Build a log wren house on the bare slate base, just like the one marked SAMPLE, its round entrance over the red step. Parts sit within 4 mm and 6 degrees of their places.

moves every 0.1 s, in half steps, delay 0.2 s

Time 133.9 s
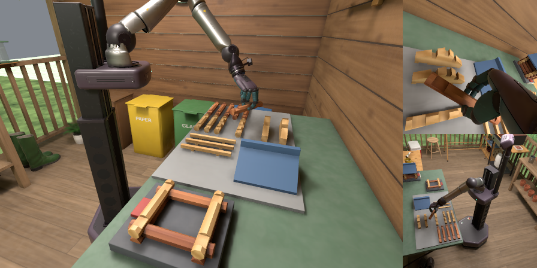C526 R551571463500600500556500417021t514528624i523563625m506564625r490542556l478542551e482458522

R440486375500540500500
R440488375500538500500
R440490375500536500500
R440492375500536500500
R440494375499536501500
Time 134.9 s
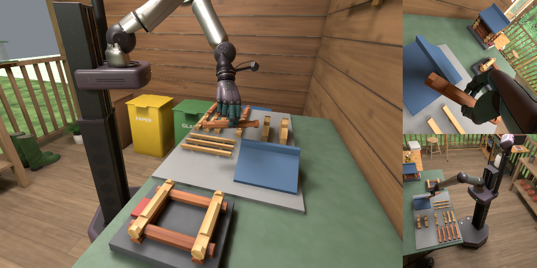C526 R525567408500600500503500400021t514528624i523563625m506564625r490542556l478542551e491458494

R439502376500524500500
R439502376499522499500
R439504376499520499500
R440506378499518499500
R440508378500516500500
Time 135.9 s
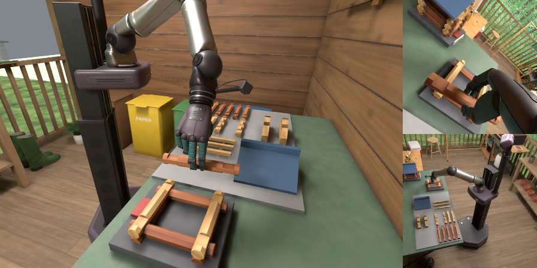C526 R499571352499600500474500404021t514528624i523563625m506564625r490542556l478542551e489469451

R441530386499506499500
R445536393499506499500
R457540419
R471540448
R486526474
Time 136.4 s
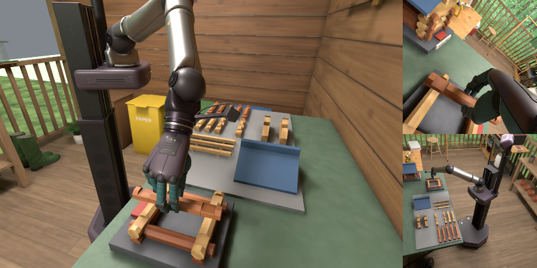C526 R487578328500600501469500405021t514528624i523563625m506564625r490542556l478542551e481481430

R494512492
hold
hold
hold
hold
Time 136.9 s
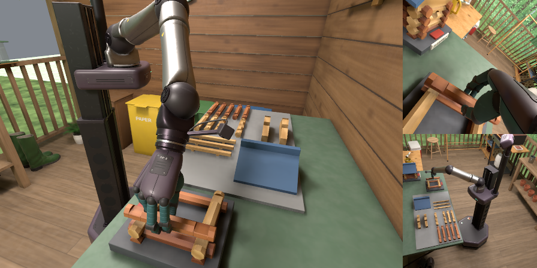C526 R486582324500600500469500405021t514528624i523563625m506564625r490542556l478542551e480485427

hold
R497498503
R498498506
hold
hold
R499496501
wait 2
R497504500500502500500
R497512500500504500500
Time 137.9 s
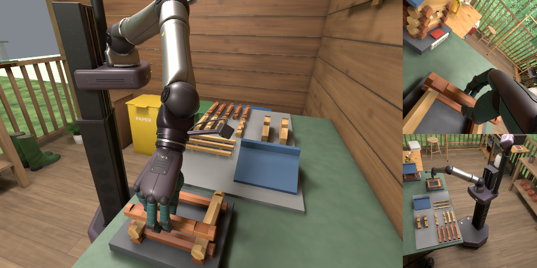C526 R486582325500600500469500405021t514528624i523563625m506564625r490542556l478542551e480485428

R497520500
R499522501
R499522501
R499520501
hold
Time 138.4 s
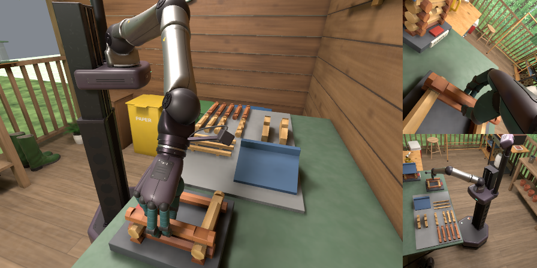C526 R486586325500600500467500406021t514528624i523563625m506564625r490542556l478542551e481489427

R497504503
hold
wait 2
Rt501516496i499491498m500493498
Rt500505499i500497499m500498499
Rt500499500i500501500m500501500
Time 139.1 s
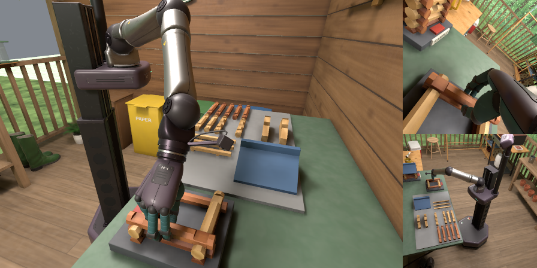C526 R486588325500600500467500406021t514528624i523564626m506564625r490542556l478542551e481490427

Rt500497500i500503500m500503500
Rt500496500i500504500m500504500
hold
Rt500499500i500503500r500499502l500499501
Rt501500500m500501500r500499504l500499504
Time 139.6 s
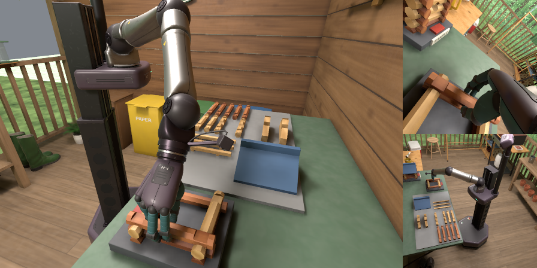C526 R486588325500600500467500406029t514524624i524567626m506568625r490542556l478542551e481490427

R499494501l500499503
R499476501r500499506l501499505
R500454506
R514428523499496499500r500499505l500500503
R530414545500490500500r500500502l500500502
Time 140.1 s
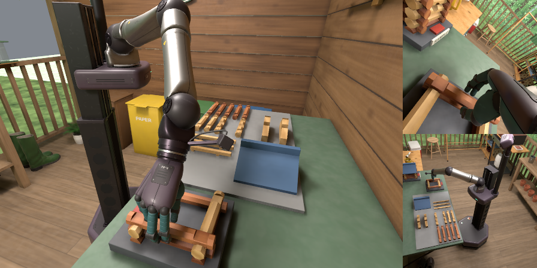C526 R486586325500600500467500406031t515524624i524570626m506569625r490541562l478540556e481487427

R550418573500484500500r500500502
R562436593500480500500
R570456608500476500500
R572470612500472500500l501499501
R572480615501472501500
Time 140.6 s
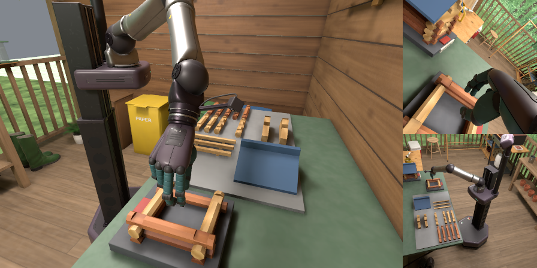C526 R495570338500600499477499403031t515524624i524570626m506569625r490540566l478540559e485470442

R572486617501470501500
R571492619501470499500
R570496620501470499500
R567498621500470500500
R567500621500470500500
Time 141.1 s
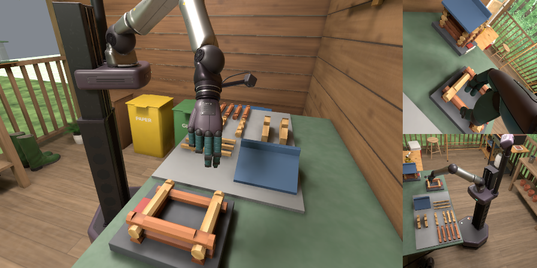C526 R512567363500600500499500400031t515524624i524570626m506569625r490540566l479539560e488460459

R566504622500470500500
R563504622501470499500
R560506625501470501500
R559506624501470501500
R556510627500470500500
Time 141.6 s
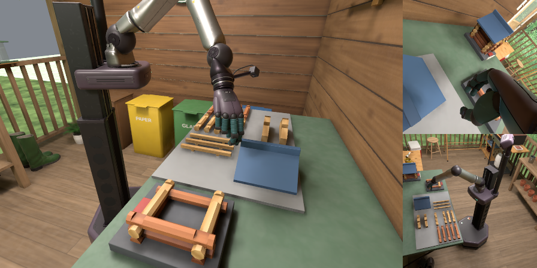C526 R527567390501600500522499402031t515524624i524570626m506569625r490540566l479539560e489455476

R554510626500470500500
R553510627501470499500
R550512627501468499500
R547512627500468500500
R545514628500470500500
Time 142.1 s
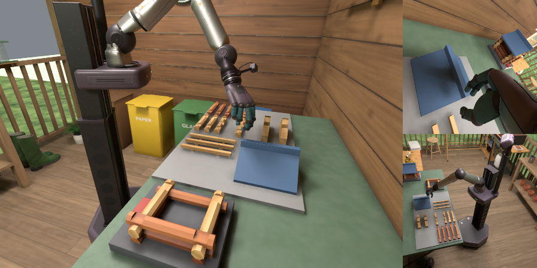C526 R540570418500600500544500410031t515524624i524570626m506569625r490540566l479539560e489454493

R543514629500470500500
R542516631501470501500
R540516629500470500500
R538516629501470499500
R536518631501470499500
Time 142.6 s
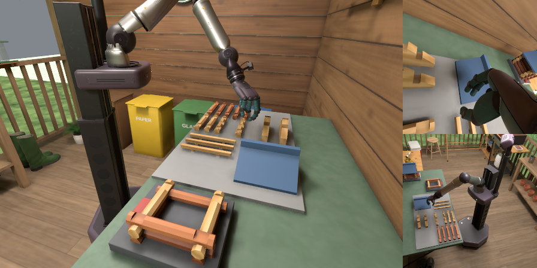C526 R551573450500600499565500424031t515524624i524570626m506569625r490540566l479539560e487456508

R533518631500470500500
R531520631500472500500
R528522631500472500500
R527522633503472500500
R525524632501472501500
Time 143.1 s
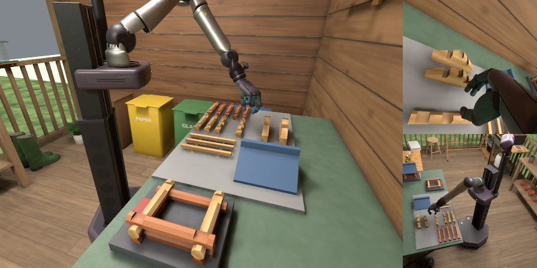C526 R558577476500600499579499439031t515524624i524570626m506569625r490540566l479539560e484460522

R522524632500472500500
R519526632500472500500
R519528629501474499500
R516530621501476499500
R512530598501482499500
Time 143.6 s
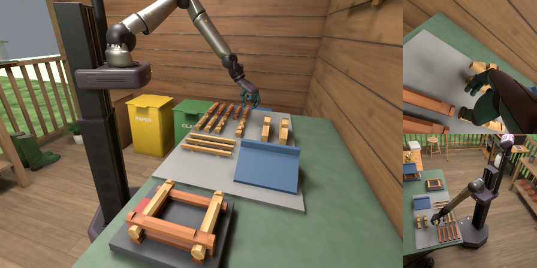C526 R564583506500600499590500457031t515524624i524570626m506569625r490540566l479539560e481467534

R509526572500486500500
R504516538
R501506517
hold
hold
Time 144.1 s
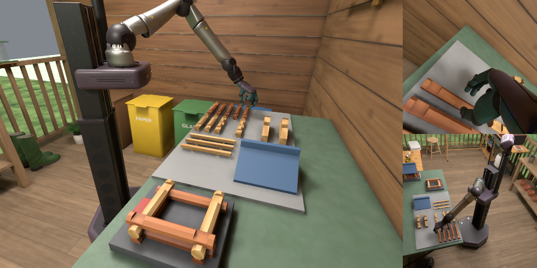C526 R566589524500600499595500468031t515524624i524570626m506569625r490540566l479539560e480473540

hold
hold
R498498496
R498498493
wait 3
R500510497
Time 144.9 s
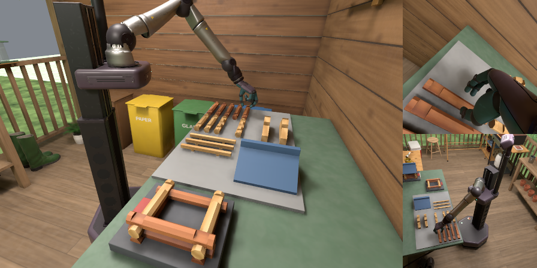C526 R566589523500600500595500468031t515524624i524570626m506569625r490540566l479539560e480472539

R500522497
R500536497
R499540499
R497538497
R497530497
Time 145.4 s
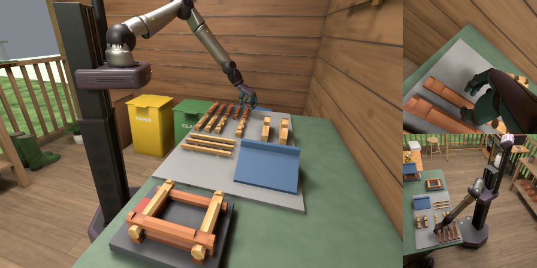C526 R567594523500600499595500468031t515524624i524570626m506569625r490540566l479539560e481477540

hold
R499506499
R499500499
hold
hold
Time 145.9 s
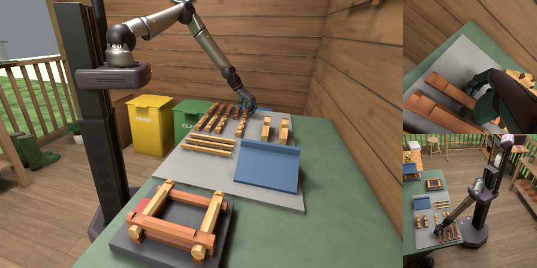C526 R567598523500600500595500468031t515524624i524570626m506569625r490540566l479539560e482480541

Rt500505500i500493500m500495500
hold
Ri500493499m500495500
Rt500499500i500498499m500495500
Rt501508498i499495498m500497498r500500499l500500499
Rt501517496i499492498m500495498r500500497l500500498
Rt502524492i498489497m500493496l501500497
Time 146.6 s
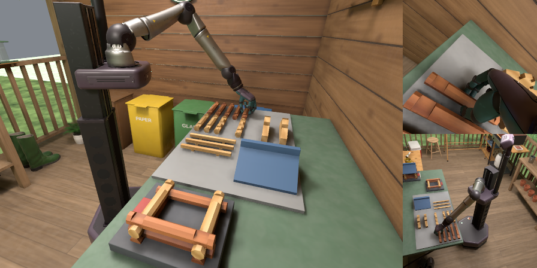C526 R567598523500600500595500468023t515525624i524564625m506564625r490540566l479539560e482480541

Rt502522493m500492497r500500497
R498488496i498487496m499490496r500500497l501501497
R497468492r500500497
R489444477r500500497l500500498
R479424455500502500500m500490496r500500497l500500498
